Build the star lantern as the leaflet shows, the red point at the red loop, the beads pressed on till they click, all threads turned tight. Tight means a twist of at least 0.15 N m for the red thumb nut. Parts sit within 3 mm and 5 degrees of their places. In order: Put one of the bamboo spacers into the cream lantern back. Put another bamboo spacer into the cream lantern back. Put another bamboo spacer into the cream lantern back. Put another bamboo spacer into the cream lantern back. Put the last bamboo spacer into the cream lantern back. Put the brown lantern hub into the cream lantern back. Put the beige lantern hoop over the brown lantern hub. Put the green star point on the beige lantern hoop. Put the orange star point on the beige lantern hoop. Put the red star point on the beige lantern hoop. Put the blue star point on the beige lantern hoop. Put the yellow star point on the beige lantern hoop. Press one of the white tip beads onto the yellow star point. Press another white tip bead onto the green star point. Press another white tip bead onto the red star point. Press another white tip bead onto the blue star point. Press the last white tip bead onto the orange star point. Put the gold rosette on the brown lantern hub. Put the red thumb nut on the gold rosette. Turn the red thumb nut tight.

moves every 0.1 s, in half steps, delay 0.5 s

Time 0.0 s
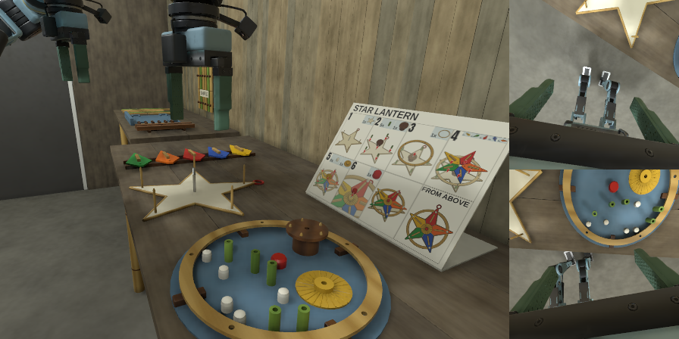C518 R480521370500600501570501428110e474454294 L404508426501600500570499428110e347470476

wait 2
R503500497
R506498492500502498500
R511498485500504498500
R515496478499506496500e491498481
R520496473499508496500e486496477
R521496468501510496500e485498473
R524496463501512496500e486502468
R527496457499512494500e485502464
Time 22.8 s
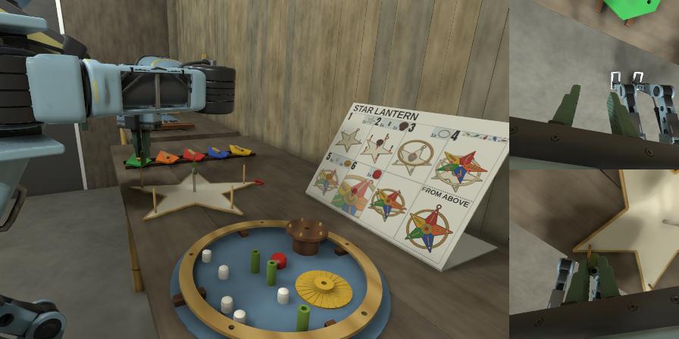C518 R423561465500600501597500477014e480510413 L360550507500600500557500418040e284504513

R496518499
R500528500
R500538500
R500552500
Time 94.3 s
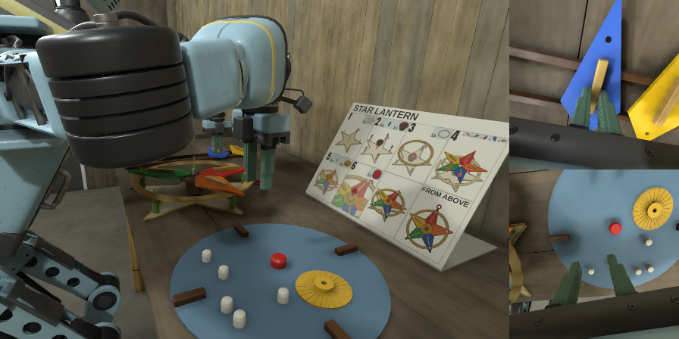C518 R505550383500600500557500418038e477506312 L466581562501600499589500545011e389514565

L500402500
L500402500
L499420496500496500500
L499440478500484500500
L497452453500470502500
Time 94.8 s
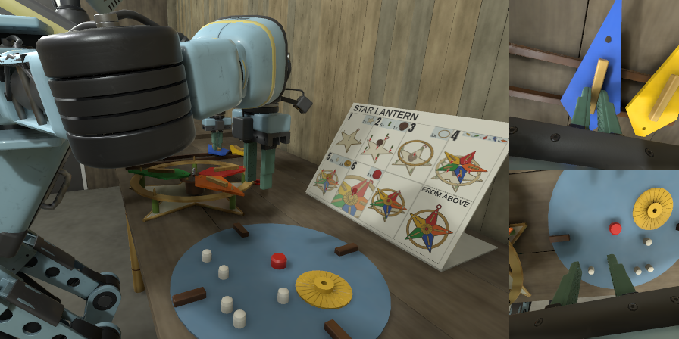C518 R505550383500600500557500418038e477506312 L466576562501600499589499545011e389512565

L494460421500456502500
L489466396500446500500e511478495
L487476384500442500500
L486484380500440500500
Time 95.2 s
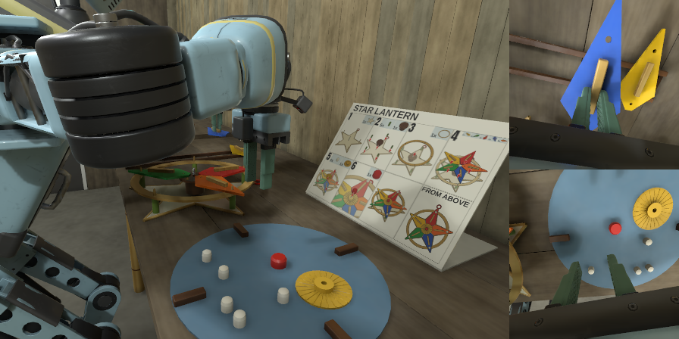C518 R505550383500600500557500418038e477506312 L466557562501600499589499546011e388506565

L485494378498438500500
L487496378498438500500e543486483
L487500378498438500500
L485502378500438500500
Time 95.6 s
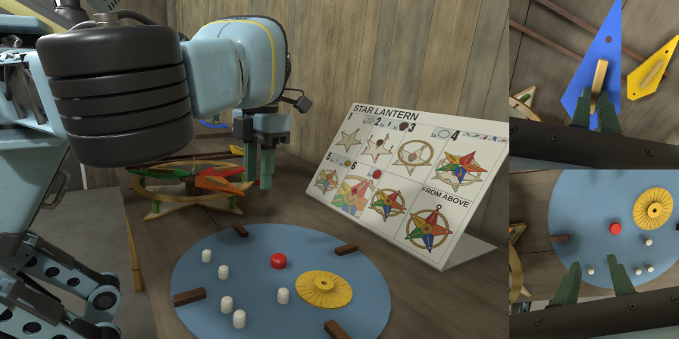C518 R505550383500600500557500418038e477506312 L464548546501600500571499571011e389502565

L487506378500438498500
L488512380498438499500e570486459
L486518380498438500500
L486520380498438500500
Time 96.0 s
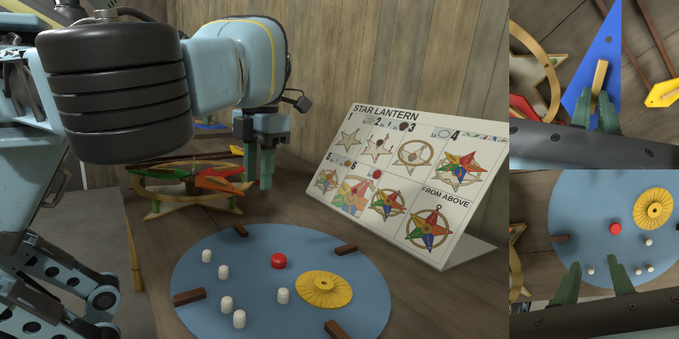C518 R505550383500600500557500418038e477506312 L461546520501600500533500594011e396499562

L488524380498438500500
L488528382500438498500
L487532384500438498500e573496417
L485538386498440499500
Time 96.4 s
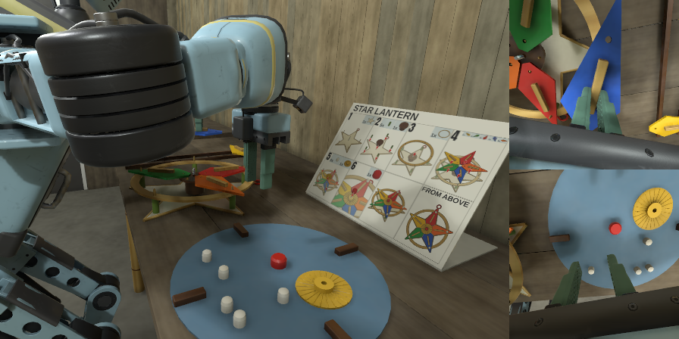C518 R505550383500600500557500418038e477506312 L459547494502600500488500599011e411497555

L489544394498442499500
L489546404498446500500
L493536428498458500500
L496524456498474499500
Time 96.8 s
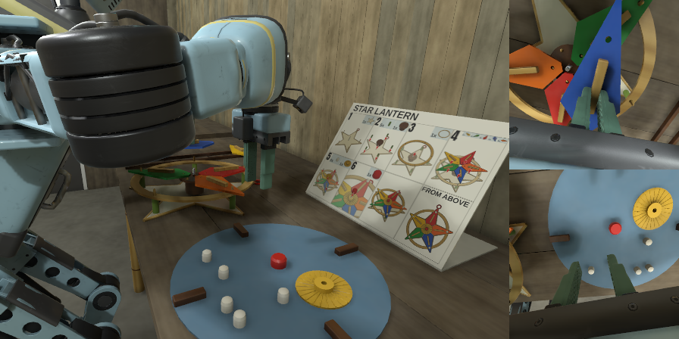C518 R505550383500600500557500418038e477506312 L456552468502600501446501584011e428496540

L498512482500486498500
hold
L500500500500500500500
hold
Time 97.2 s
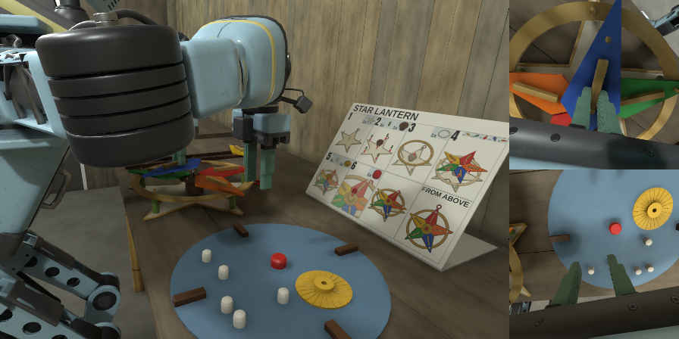C518 R505550383500600500557500418038e477506312 L453562445502600501416501554011e441498520

hold
L498502500
L494504501
L496510501
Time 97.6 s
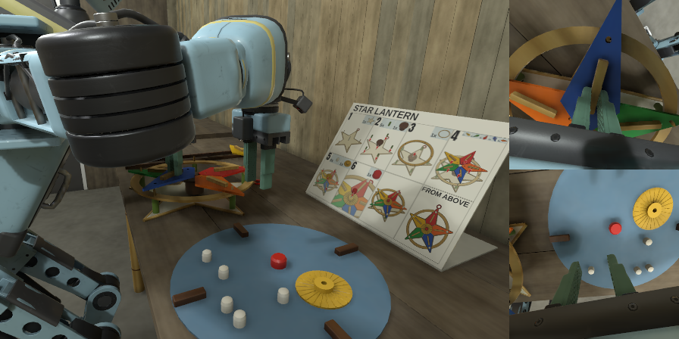C518 R505550383500600500557500418038e477506312 L453565439503600500409502542011e444500515

L498516500
L500518500
L500516500
L500516500
L500516500
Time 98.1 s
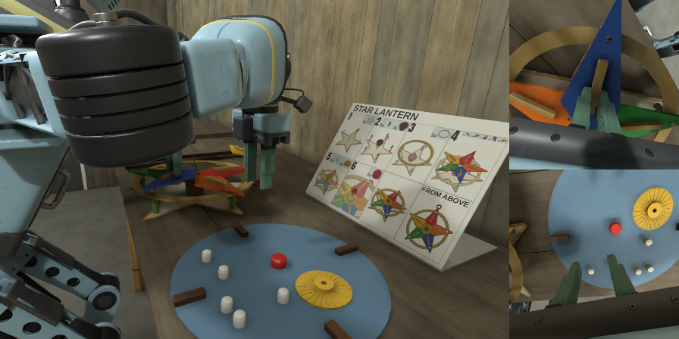C518 R505550383500600500557500418038e477506312 L452565439502600500410502543011e444501515

hold
hold
L500500500
hold
